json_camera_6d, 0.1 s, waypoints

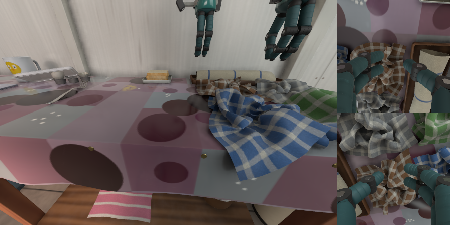R 276 -155 294, 1 88 47, -25 46 -85, 30, tips 0 -24 145, 12 23 146, -12 23 146. L 104 -205 374, 0 88 48, 9 -48 87, 29, tips 0 24 145, 12 -23 147, -12 -23 146. Base. Head 6 29. Camera 925, 0 -88 -48
{"right": {"position": [0.276, -0.155, 0.294], "rotation": [0.968, 0.113, -0.226, -0.252, 0.458, -0.852], "gripper": 0.030, "thumb": [0.000, -0.024, 0.145], "index": [0.012, 0.023, 0.146], "middle": [-0.012, 0.023, 0.146]}, "left": {"position": [0.104, -0.205, 0.374], "rotation": [-0.996, -0.045, 0.078, 0.089, -0.482, 0.872], "gripper": 0.029, "thumb": [0.000, 0.024, 0.145], "index": [0.012, -0.023, 0.147], "middle": [-0.012, -0.023, 0.146]}, "base": [0.000, 0.000, 0.000], "head": [0.101, 0.499]}

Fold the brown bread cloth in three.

{"right": {"position": [0.276, -0.155, 0.294], "rotation": [0.968, 0.113, -0.226, -0.253, 0.458, -0.852], "gripper": 0.030, "thumb": [0.000, -0.025, 0.145], "index": [0.012, 0.023, 0.146], "middle": [-0.012, 0.023, 0.146]}, "left": {"position": [0.103, -0.205, 0.374], "rotation": [-0.996, -0.044, 0.077, 0.089, -0.482, 0.872], "gripper": 0.030, "thumb": [0.000, 0.024, 0.145], "index": [0.012, -0.023, 0.147], "middle": [-0.012, -0.023, 0.147]}, "base": [0.018, -0.018, 0.013], "head": [0.115, 0.493]}
